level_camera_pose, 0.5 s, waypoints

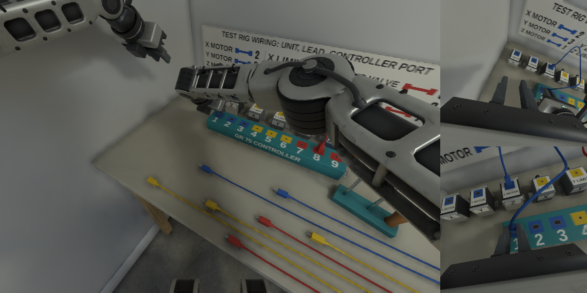R -5 376 522, 33 75 57, 87 0 -50, 14. L -175 216 552, 22 76 61, 94 0 -34, 26. Base. Head 0 48. Camera 459, 0 74 67, 100 0 0
R499594380533575557587500450014 L456554388522576561594500466026 B500500500 E500500

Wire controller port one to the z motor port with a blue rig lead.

R499597380531576557587500451000 L456554388523576561594499466026
